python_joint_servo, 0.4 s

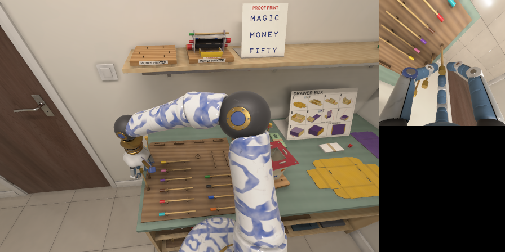R joints -2 34 59 103 -36 58 -31, 387 333 986, 7 6 -100, -27 96 4, 21, tips 0 -17 147, 17 10 147, -17 10 147. Torso joints 533. Base. Head -2 43. Camera 23 149 1563, 73 -2 -68, -3 -100 0
arm.servo_j([-0.031, 0.594, 1.031, 1.804, -0.631, 1.005, -0.540])
arm.gripper.move(0.021)
arm.move_thumb(0.000, -0.017, 0.147)
arm.move_index(0.017, 0.010, 0.147)
arm.move_middle(-0.017, 0.010, 0.147)
torso.move(0.533)
base.move(0.000, 0.000, 0.000)
head.move(-0.029, 0.753)

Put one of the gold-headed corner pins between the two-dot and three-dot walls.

arm.gripper.move(0.000)
arm.move_thumb(0.000, -0.009, 0.147)
arm.move_index(0.011, 0.006, 0.147)
arm.move_middle(-0.010, 0.006, 0.147)
head.move(-0.030, 0.753)
